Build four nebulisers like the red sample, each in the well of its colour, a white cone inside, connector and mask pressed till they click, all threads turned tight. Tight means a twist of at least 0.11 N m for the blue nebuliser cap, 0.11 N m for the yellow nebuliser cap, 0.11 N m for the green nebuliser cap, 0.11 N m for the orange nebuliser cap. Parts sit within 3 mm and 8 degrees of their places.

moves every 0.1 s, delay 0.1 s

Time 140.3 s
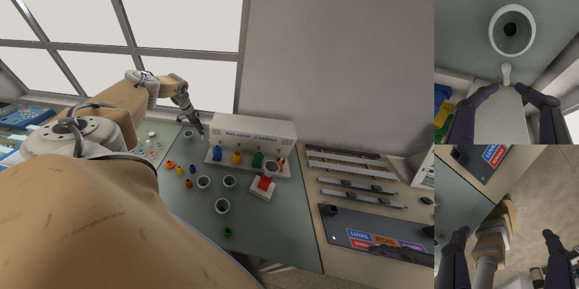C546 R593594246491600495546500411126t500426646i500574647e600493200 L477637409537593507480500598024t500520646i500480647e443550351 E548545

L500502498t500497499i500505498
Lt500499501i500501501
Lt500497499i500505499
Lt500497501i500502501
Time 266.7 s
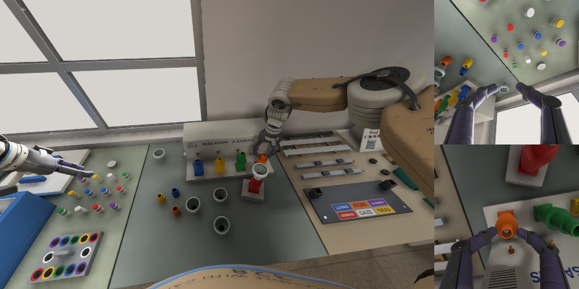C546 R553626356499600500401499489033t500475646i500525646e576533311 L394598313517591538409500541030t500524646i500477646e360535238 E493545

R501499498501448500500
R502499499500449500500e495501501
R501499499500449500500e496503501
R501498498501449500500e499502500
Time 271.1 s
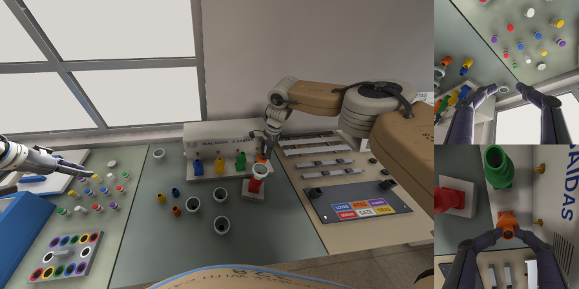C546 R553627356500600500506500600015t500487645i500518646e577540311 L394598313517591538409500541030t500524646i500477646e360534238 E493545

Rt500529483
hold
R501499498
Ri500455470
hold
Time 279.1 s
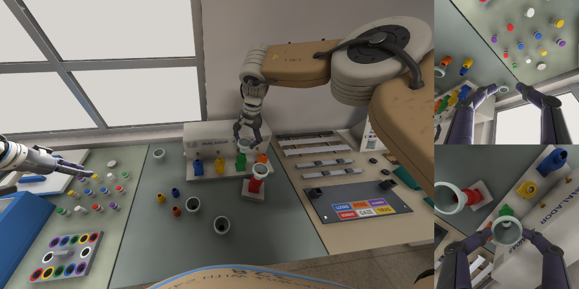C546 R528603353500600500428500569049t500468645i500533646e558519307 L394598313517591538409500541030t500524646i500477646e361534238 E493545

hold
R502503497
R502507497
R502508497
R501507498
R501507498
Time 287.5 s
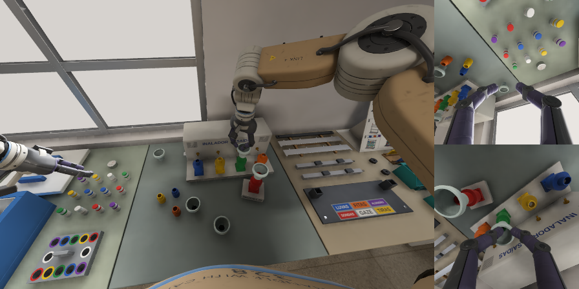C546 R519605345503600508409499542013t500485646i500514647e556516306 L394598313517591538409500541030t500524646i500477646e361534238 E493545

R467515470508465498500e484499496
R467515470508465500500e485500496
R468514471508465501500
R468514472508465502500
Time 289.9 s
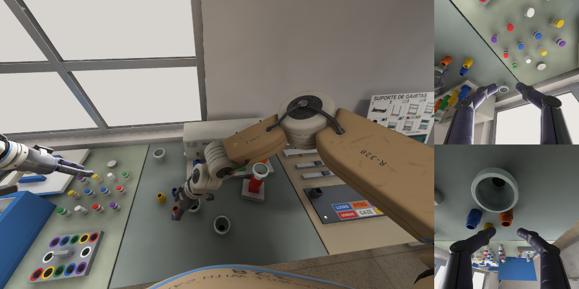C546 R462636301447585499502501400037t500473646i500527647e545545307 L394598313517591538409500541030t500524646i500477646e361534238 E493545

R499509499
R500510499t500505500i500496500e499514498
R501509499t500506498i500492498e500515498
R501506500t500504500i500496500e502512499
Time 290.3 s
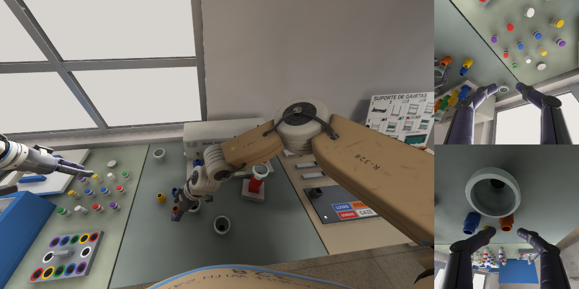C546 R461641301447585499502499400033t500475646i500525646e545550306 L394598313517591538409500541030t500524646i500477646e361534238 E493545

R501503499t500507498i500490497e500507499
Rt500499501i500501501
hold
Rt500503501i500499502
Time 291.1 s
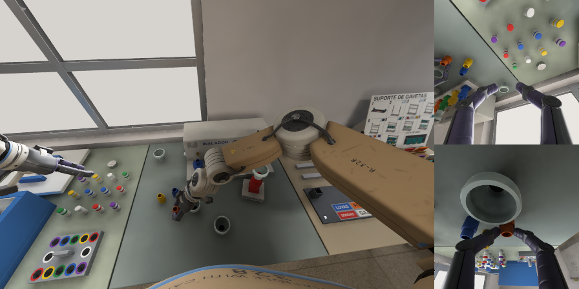C546 R461642301447585499502500400020t500482646i500518647e545552306 L394598313517591538409500541030t500524646i500477646e361534238 E493545

Rt500512495i500481492
Rt500519491i500471485
Rt500521490i500469484
R501497499t500521490i500469484
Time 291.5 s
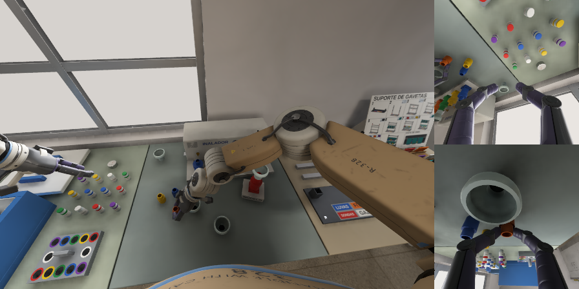C546 R461642301447585499502500400016t500484646i500516646e545552306 L394598313517591538409500541030t500524646i500477646e361534238 E493545

R501491499
R501482500t500518492i500472487
R503469500t500512495i500481492
R507459502t500509497i500485495
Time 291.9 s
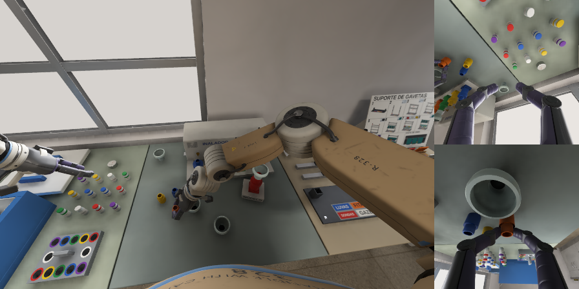C546 R461637301447585499501500400016t500484645i500516646e546546307 L394598313517591538409500541030t500524646i500477646e361534238 E493545

R517459508500502500500t500510496i500483493
R527467514500504500500t500513495i500480492e527473507 Le501500502
R537474520500506500500t500515494i500477490e537478507
R543479523499507500500t500517493i500474488e541484505
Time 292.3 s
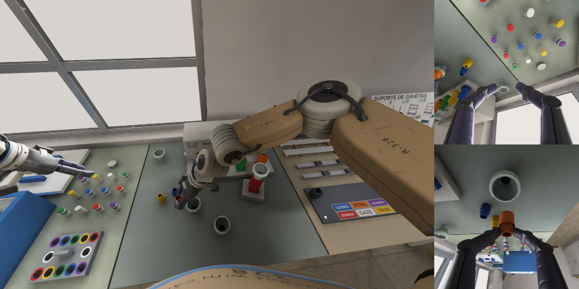C546 R470621306447585502497500400016t500484646i500516647e559535310 L394598313517591538409500541030t500524646i500477646e361534238 E493545

R545481525499507500500t500519491i500471486e543484502
R547482525500507500500t500521490i500469484e545486499
R545482524500507500500e542487496
R544482524500507500500e540487493
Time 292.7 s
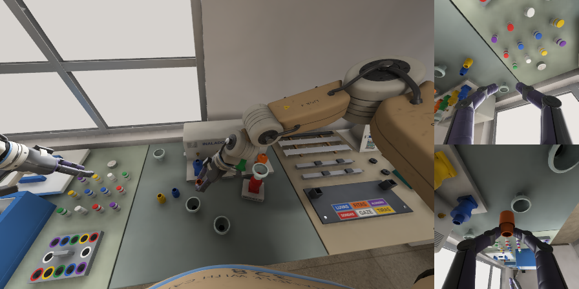C546 R489614317447585507486500401015t500484645i500516646e578529310 L394598313517591538409500541030t500524646i500477646e360534238 E493545

R545481525500507500500t500518492i500472486e539487490
R546482524500507499500t500519491i500470485
R545482524500507499500t500520490i500469484
R545481525500507500500
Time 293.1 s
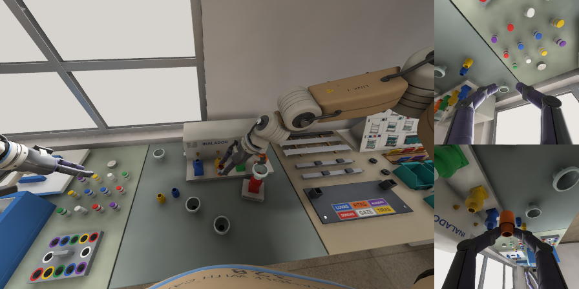C546 R508606329448585513475500403015t500484645i500516646e595523305 L394598313517591538409500541030t500524646i500477646e360534238 E493545

R546482525500507500500t500518492i500472486
R545484524500507500500t500511496i500481492
R545490525500507499500t500508497i500485494e522496486
R547496525500508499500t500509497e518499488
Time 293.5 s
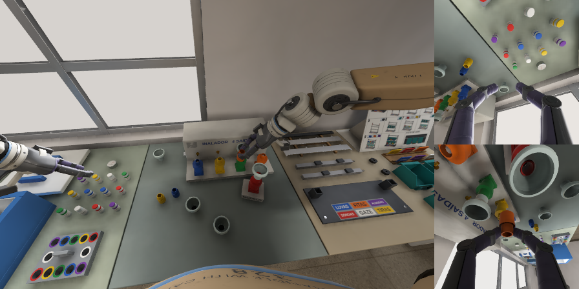C546 R528599340450585518465500406016t500484646i500516647e608521298 L393598313517591538409500541030t500524646i500477646e360534238 E493545

R544505524500507500500e515506491
R542514523500507500500e512510494
R538521520500506500500
R530522515501505499500
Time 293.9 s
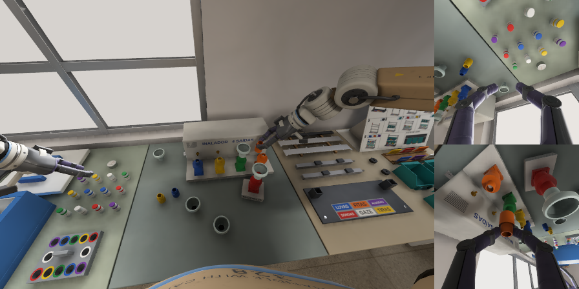C546 R546603351452585523455499411016t500483646i500516647e614525294 L393598313517591538409500541030t500524646i500477646e360534238 E493545

R519520509
R508515504500502500500
R502510500500501500500
R500506499
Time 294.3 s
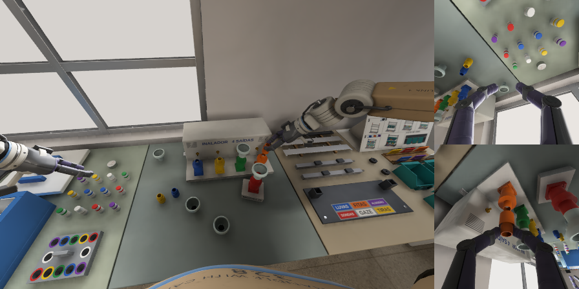C546 R553611355453585525452499412016t500483646i500516647e615529295 L393598313517591538409500541030t500524646i500477646e360534238 E493545

hold
hold
hold
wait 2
R500499499
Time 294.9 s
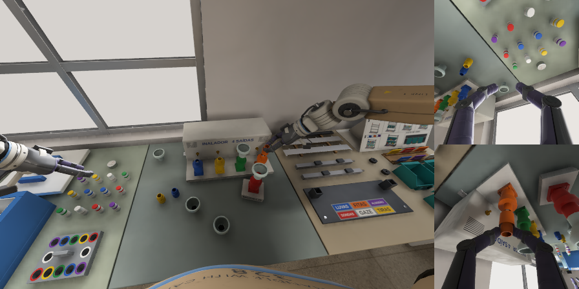C546 R553613355454585525452500412016t500483646i500516647e615530295 L393598313517591538409500541030t500524646i500477646e360534238 E493545

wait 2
R499501499
R498504499
R498506499
R500507499
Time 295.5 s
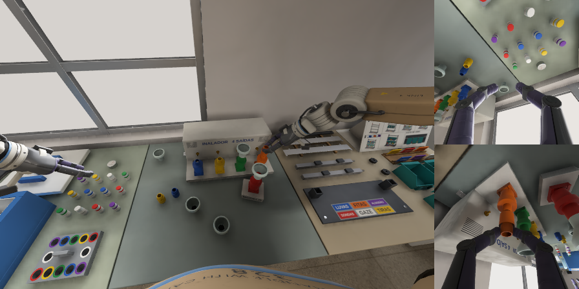C546 R552615355454585525452500412016t500483646i500516647e614531296 L393598313517591538409500541030t500524646i500477646e360534238 E493545

R501508499
R501509499
R500509499
R500510498t500512495i500485494
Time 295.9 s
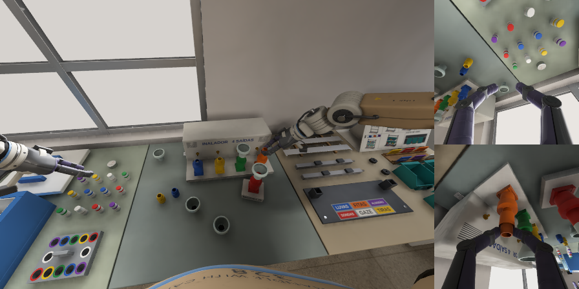C546 R552618356453585526452500412016t500483646i500516646e614533296 L393598313517591539409500541030t500524646i500477646e360534238 E493545

R501512498t500514494i500482493
R501511499t500516493i500479491
R502512498t500517492i500475489
R502514498t500519491i500472487
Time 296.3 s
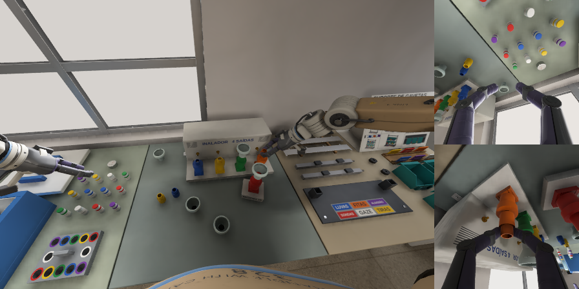C546 R552621357453584526452500412015t500485645i500516645e613535297 L393598314517591539409500541030t500524646i500477646e360534239 E493545

R503513498t500520491i500469485
hold
hold
Ri500470485
R503508497
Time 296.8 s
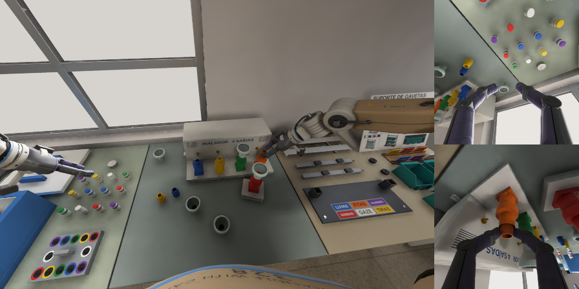C546 R552622357453584526452500412015t500485645i500516645e613536298 L394598314517591538409500541030t500524646i500477646e360534239 E493545

R503503497
R502498498t500515494i500477490
R501498498t500505498i500492497
R501498498t500499500i500501500
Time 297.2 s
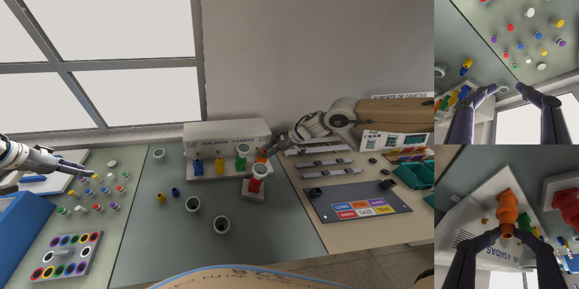C546 R552621356453585525452499412015t500484645i500516646e613535297 L393598314517591538409500541030t500524646i500477646e360534238 E493545

Rt500497500i500503500
Rt500496500i500504500
hold
Rt500497500
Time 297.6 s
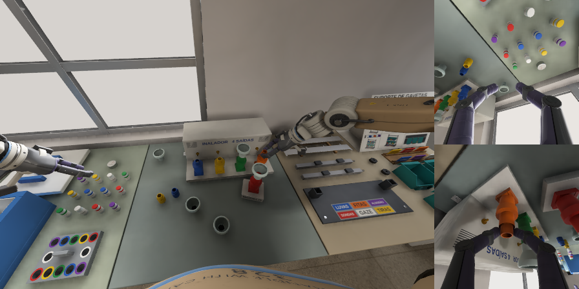C546 R552621356454585525452500412023t500480645i500519646e613535297 L393598313517591538409500541030t500524646i500477646e360534238 E493545

Rt500497500i500502500
R500498499t500493501i500507501
R500492498t500482501i500518501
R499483497t500479501i500522501
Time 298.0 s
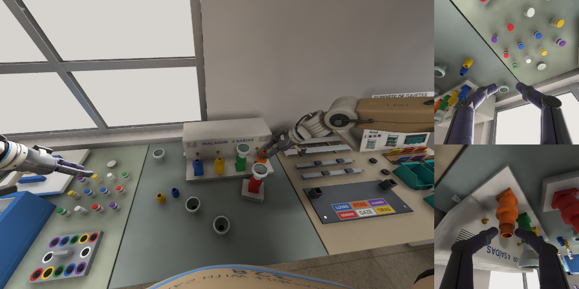C546 R552620355454585525452500412039t500471646i500527647e614534296 L393598313517591538409500541030t500524646i500477646e360534238 E493545

R495473491499500499500t500484500i500517500
R489466484499500498500
R482467474498500497500
R476470466497500496500
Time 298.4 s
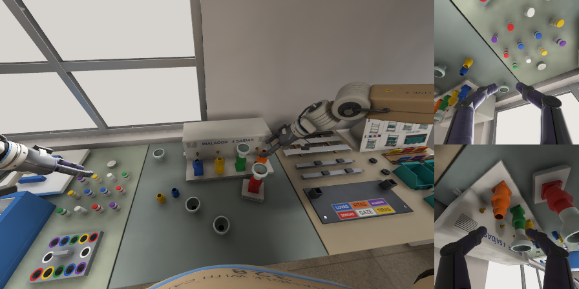C546 R548608349456586524451500413071t500456646i500543647e615527294 L393598313517591538409500541030t500524646i500477646e360534238 E493545

R473480461497500495500
R470489458497500495500
R469495457496499494500e476483512
R469498456496499494500e470482514
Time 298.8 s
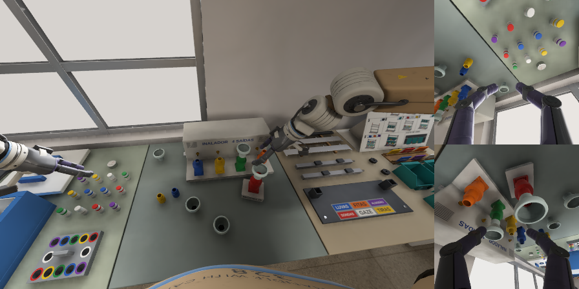C546 R535602331463591521451500413072t500456646i500544647e608520297 L393598313517591538409500541030t500524646i500477646e360534238 E493545

R470500456496500495500
R470504457496500495500
R471512459497500495500
R473520461497500495500
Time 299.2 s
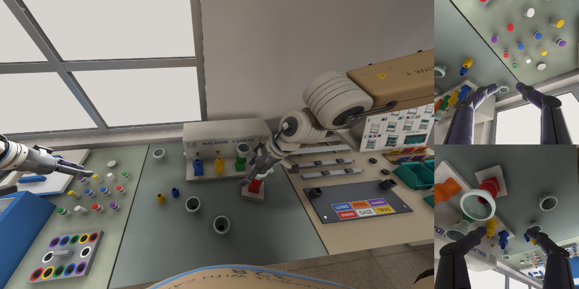C546 R522605313471594517451501413072t500456646i500544647e591515304 L393598313517591538409500541030t500524646i500477646e360534238 E493545

R475526464497500496500
R476530465497500496500
R477532465497500496500e446519509
R478532466498500496500e445522504
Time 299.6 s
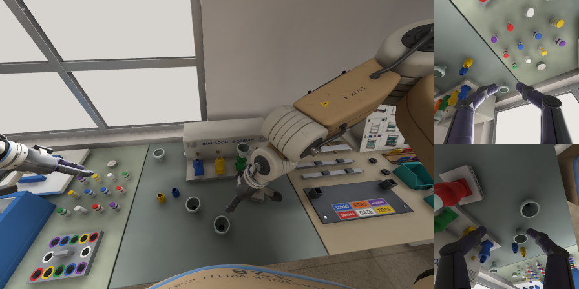C546 R512618298478597513451500413072t500456646i500544647e568521309 L394598313517591538409500541030t500524646i500477646e360534238 E493545

R480530470498500497500e452524500
R485526476498500498500e465522498
R491521485
R497515493
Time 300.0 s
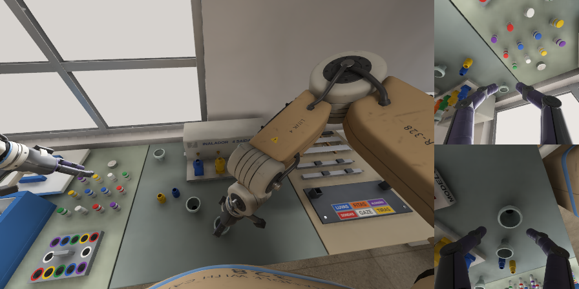C546 R505630288481598510451500413072t500456646i500544647e552531309 L394598314517591538409500541030t500524646i500477646e361534238 E493545

R501510497
R501506499500500500500
hold
hold
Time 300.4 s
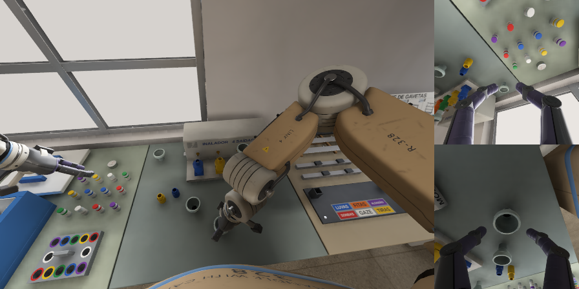C546 R504634288482598510451500413072t500456646i500544647e551534309 L394598314517591538409500541030t500524646i500477646e361534238 E493545

hold
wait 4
R502499499
hold
hold
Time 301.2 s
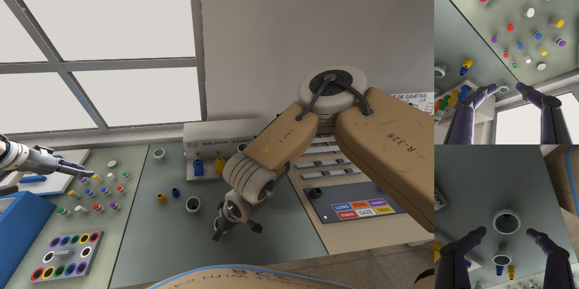C546 R505634288482598510451500413072t500456646i500544647e551534309 L394598314517591538409500541030t500524646i500477646e361534238 E493545

hold
R501502499500499500500
R501506498
R502509498
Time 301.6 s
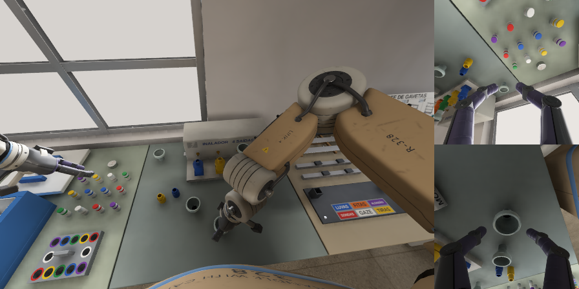C546 R505635287482598510452500412072t500456646i500544647e551535309 L394598314517591538409500541030t500524646i500477646e361534238 E493545

R502511499t500504500i500496500
R501509499t500510499i500485499
R501506499t500503500i500497500
R501503499t500513498i500482497
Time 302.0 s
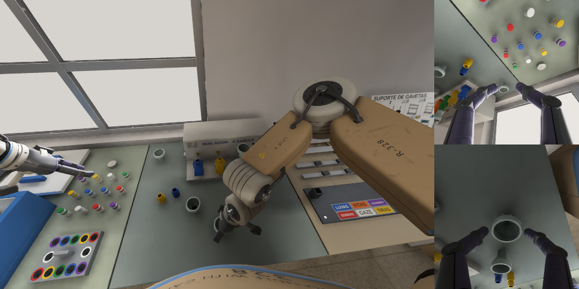C546 R505640287482598510452500412057t500462646i500535646e551539309 L394598314517591538409500541030t500524646i500477646e361534238 E493545

Rt500497500i500505500
hold
Rt500507499i500490499
Rt500528493i500462488
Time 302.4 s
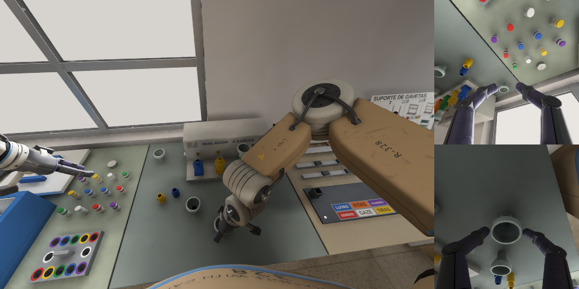C546 R505640287482598510452500412058t500462646i500536646e551539309 L394598314517591538409500541030t500524646i500477646e361534238 E493545

Rt500542484i500444471
Rt500544480i500442464
R501497499t500544479i500441463
R501492499
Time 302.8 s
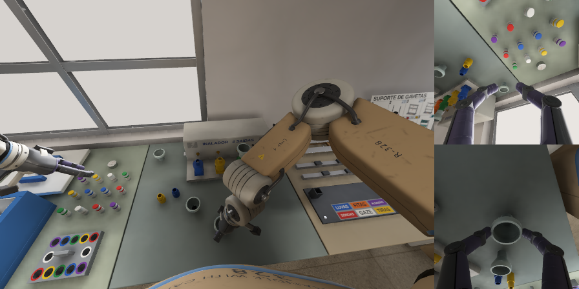C546 R505640287482598510452500412049t500467645i500532646e551539309 L394598314517591538409500541030t500524646i500477646e361534238 E493545

R501484499t500543480
R502471500
R503460502
R508457509e518461498
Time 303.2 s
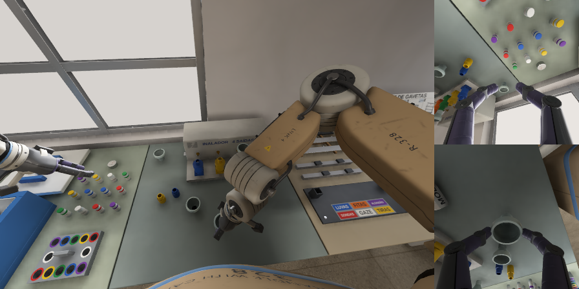C546 R505628288481598510452500412049t500467645i500532646e553530309 L394598314517591538409500541030t500524646i500477646e361534238 E493545

R514459517
R519463525
R523468530
R525468534
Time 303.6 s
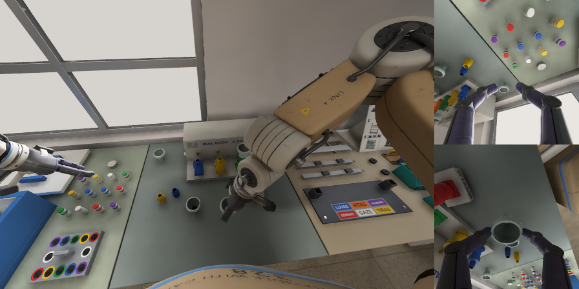C546 R513612298481598510452500412049t500467645i500532646e569516307 L394598314517591538409500541030t500524646i500477646e361534238 E493545

R525469533
R524468533
R525469533
R526473534e525487487
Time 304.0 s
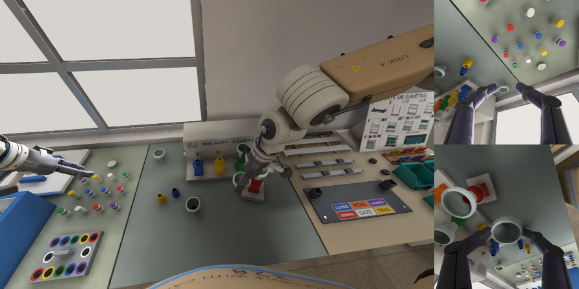C546 R523599313481598510452500412049t500467645i500532646e586510303 L394598313517591538409500541030t500524646i500477646e360534238 E493545

R527478536e520492489
R528486538e516499494
R529494540
R530501540
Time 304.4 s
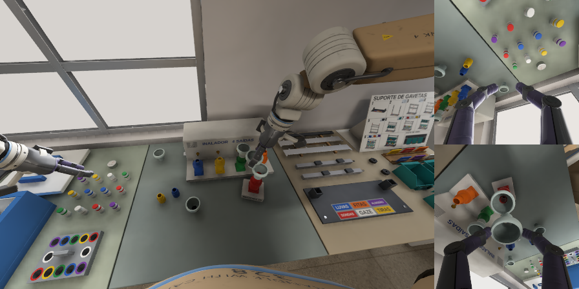C546 R534593330481598509452499412049t500467645i500532646e594508299 L393598314517591539409500541030t500524646i500477646e360534238 E493545

R531506540
R531509540
R529511539
R525512534
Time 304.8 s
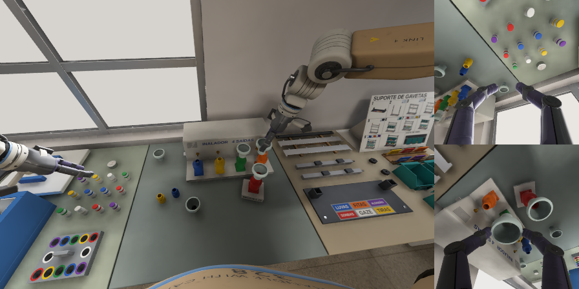C546 R547596348481598509452499412049t500467645i500532646e595513301 L393598313517591538409500541030t500524646i500477646e360534238 E493545

R520513526
R511513514
R505512505
R502509501
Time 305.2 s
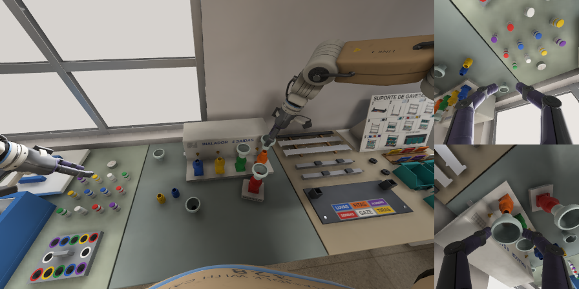C546 R552602356482598509452499412049t500467645i500532646e593517303 L393598313517591538409500541030t500524646i500477646e360534237 E493545

R501505499
hold
Re499505502
R501499499
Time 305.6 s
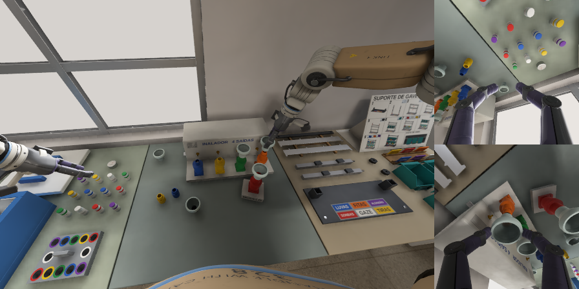C546 R552604356482598510452500412049t500467645i500532646e594518304 L393598313517591538409500541030t500524646i500477646e360534238 E493545

hold
hold
R501502498
R501505498
